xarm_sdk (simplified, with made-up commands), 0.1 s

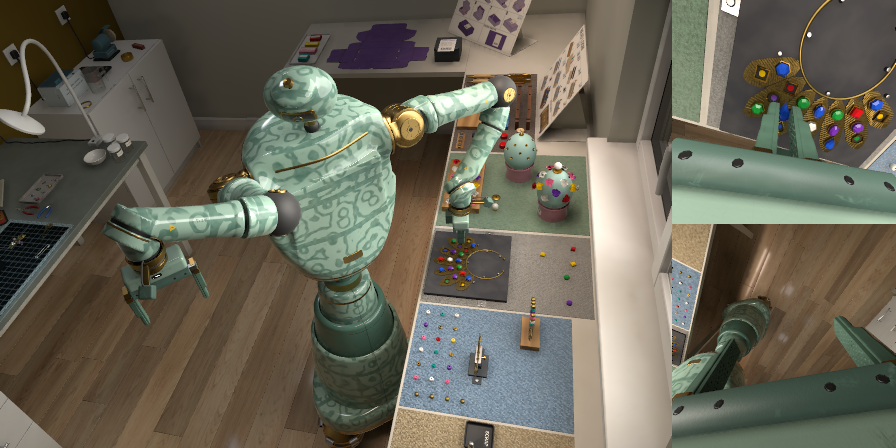R 361 -448 585, 0 0 -100, 0 -100 0, 110. L 109 380 70, 0 0 -100, 83 -56 -1, 13. Base. Camera 1184 -343 1397, -70 21 -68, 43 89 -16
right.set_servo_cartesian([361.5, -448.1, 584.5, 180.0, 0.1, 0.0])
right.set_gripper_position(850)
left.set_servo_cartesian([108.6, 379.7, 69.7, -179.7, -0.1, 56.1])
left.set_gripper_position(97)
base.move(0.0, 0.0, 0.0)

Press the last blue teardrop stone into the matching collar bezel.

right.set_servo_cartesian([361.6, -448.1, 584.5, 180.0, 0.1, 0.0])
left.set_servo_cartesian([89.8, 346.7, 65.6, -180.2, 0.0, 50.6])
left.set_gripper_position(0)
